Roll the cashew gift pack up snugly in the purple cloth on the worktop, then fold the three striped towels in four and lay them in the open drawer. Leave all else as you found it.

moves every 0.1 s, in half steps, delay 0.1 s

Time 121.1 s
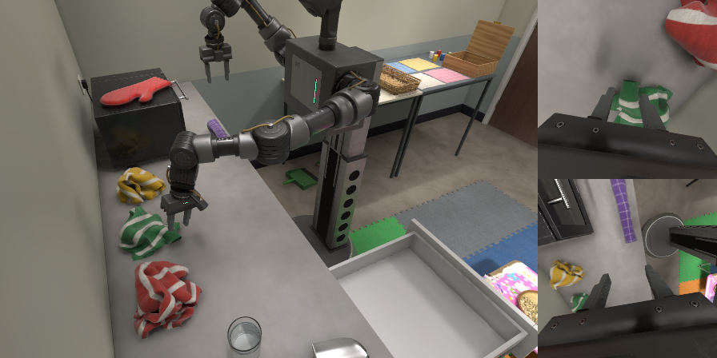C539 R457619557500600500591500542060e466539620 L431693433477597490429476434044e507617442

L491530491
L491532495
L492532497
L492530497
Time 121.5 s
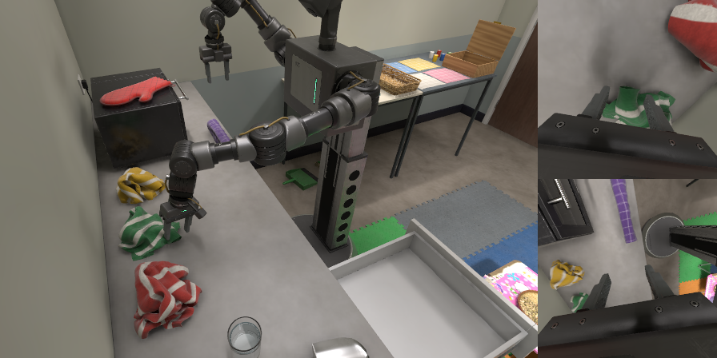C539 R457619557500600500591500542060e466539620 L430699430477597490429476434060e504621446

L493524495
L495520498
hold
hold
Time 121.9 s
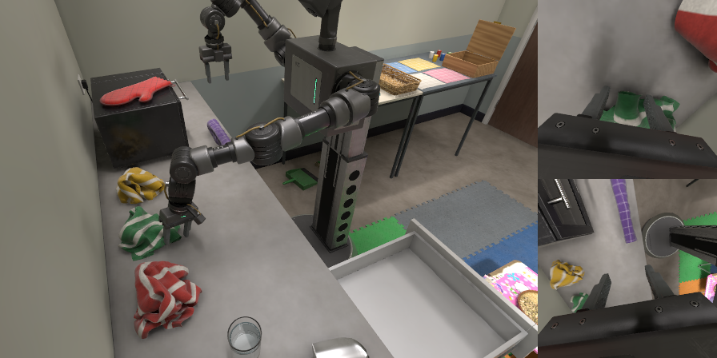C539 R457620557500600500591500542060e466539620 L428704430477597490429476434060e502624451

L499500498
hold
hold
hold
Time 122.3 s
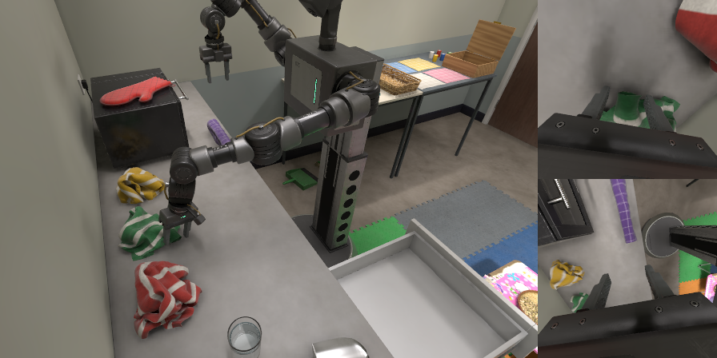C539 R457619557500600500591500542060e466539620 L428705430477597490429476434061e502624451

L500500500498500501492
hold
hold
L500500500500500500492
L500500500500500500492
